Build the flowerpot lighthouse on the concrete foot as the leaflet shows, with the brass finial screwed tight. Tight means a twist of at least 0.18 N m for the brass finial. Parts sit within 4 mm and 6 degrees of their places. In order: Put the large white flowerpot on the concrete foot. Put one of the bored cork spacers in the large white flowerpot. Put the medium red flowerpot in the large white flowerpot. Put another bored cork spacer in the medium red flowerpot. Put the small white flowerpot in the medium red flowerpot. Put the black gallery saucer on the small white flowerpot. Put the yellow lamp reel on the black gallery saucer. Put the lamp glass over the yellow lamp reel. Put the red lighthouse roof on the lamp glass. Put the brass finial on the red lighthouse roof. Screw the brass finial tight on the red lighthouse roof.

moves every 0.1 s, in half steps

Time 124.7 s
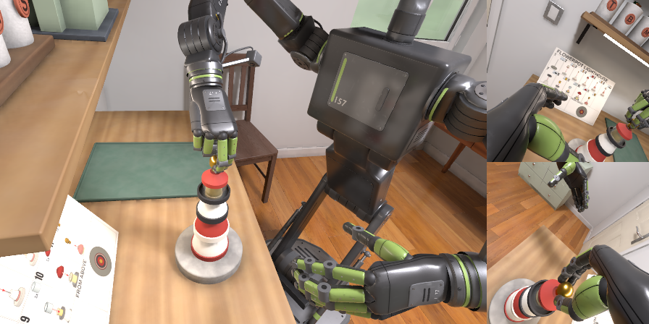C536 R498577358500600499538499408019t517527625i525559626m506563625r490543556l478541551e489502449 L539577311440538570576500565096t515512623i521394624m504394625r487393622l472396602e661553308

R497502503499424502500t499495500i500505500m500505500
R499500504502404501500t499491499i501515499m500509500r500498504l500500503
R500500506502396501500t499495500i500515499m500507500r500499504l500499503
R503498505502394501500t499499500i499509499r500498507l501498506
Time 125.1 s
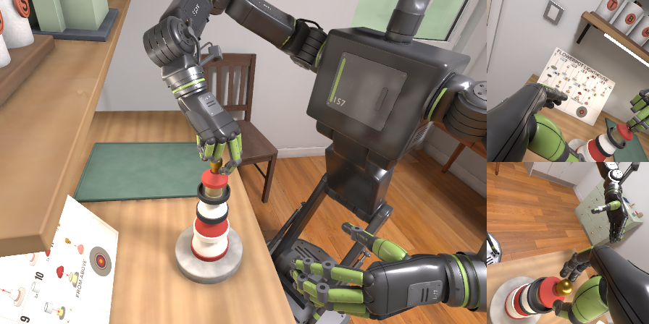C536 R497578358500600499584500445035t516520624i525570625m506570625r490542558l478541552e484516440 L539577311440538570576500565096t515512623i521394624m504394625r487393622l472396602e661553308

R503496503502394501500t499502500i498501500l500499503
R503496503503394499500i499497500r500500504l500500503
R501496504502394501500r500500502l500500502
R501496504502396501500r500500502
